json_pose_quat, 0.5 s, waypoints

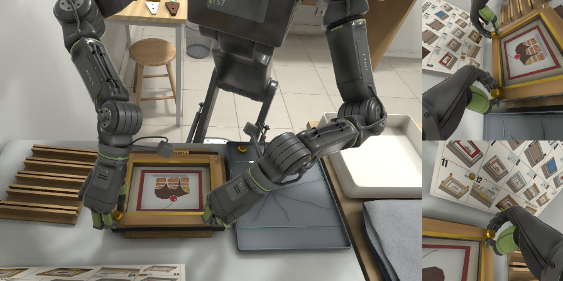R 618 -50 857, -1 1 -100, 100 7 0, 18, tips 15 31 124, 23 63 125, 7 63 125, -10 41 57, -21 40 52. L 519 160 858, 0 0 -100, -72 69 0, 17, tips 16 -31 124, 24 -63 125, 7 -62 125, -10 -42 57, -22 -41 52. Base. Camera 828 209 1452, -64 -20 -75, -39 92 9
{"right": {"position": [0.618, -0.050, 0.857], "rotation": [0.004, -0.680, -0.733, -0.001], "gripper": 0.018, "thumb": [0.015, 0.031, 0.124], "index": [0.023, 0.063, 0.125], "middle": [0.007, 0.063, 0.125], "ring": [-0.010, 0.041, 0.057], "little": [-0.021, 0.040, 0.052]}, "left": {"position": [0.519, 0.160, 0.858], "rotation": [0.000, -0.391, 0.920, 0.002], "gripper": 0.017, "thumb": [0.016, -0.031, 0.124], "index": [0.024, -0.063, 0.125], "middle": [0.007, -0.062, 0.125], "ring": [-0.010, -0.042, 0.057], "little": [-0.022, -0.041, 0.052]}, "base": [0.000, 0.000, 0.000]}

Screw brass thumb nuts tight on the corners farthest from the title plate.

{"right": {"position": [0.619, -0.050, 0.857], "rotation": [0.003, -0.938, -0.347, -0.001], "gripper": 0.003, "thumb": [0.016, 0.039, 0.122], "index": [0.023, 0.059, 0.124], "middle": [0.006, 0.059, 0.123], "ring": [-0.010, 0.042, 0.056], "little": [-0.021, 0.041, 0.052]}, "left": {"position": [0.521, 0.160, 0.858], "rotation": [0.001, 0.061, 0.998, 0.001], "gripper": 0.002, "thumb": [0.016, -0.044, 0.120], "index": [0.023, -0.056, 0.123], "middle": [0.006, -0.057, 0.122], "ring": [-0.010, -0.044, 0.055], "little": [-0.021, -0.041, 0.051]}}
